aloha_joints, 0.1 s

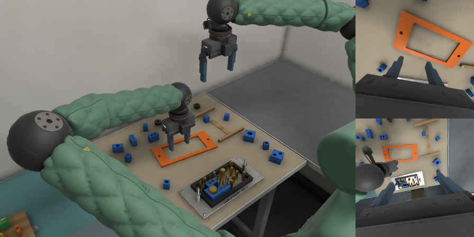R joints 126 40 -94 109 -58 99 -109, 632 -108 1143, 0 0 -100, 0 -100 0, 110. L joints 123 30 -118 115 113 -70 71, 656 36 887, -1 0 -100, -5 -100 0, 58. Torso joints 458. Camera -22 535 1653, 64 -47 -61, -60 -80 -1
[2.155, 0.518, -2.067, 2.013, 1.968, -1.216, 1.246, 0.52, 2.197, 0.693, -1.647, 1.900, -1.015, 1.720, -1.911, 1.00, 0.458]

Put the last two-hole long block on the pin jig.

[2.111, 0.499, -2.070, 1.880, 1.964, -1.237, 1.139, 0.52, 2.196, 0.694, -1.647, 1.902, -1.016, 1.718, -1.910, 1.00, 0.459]
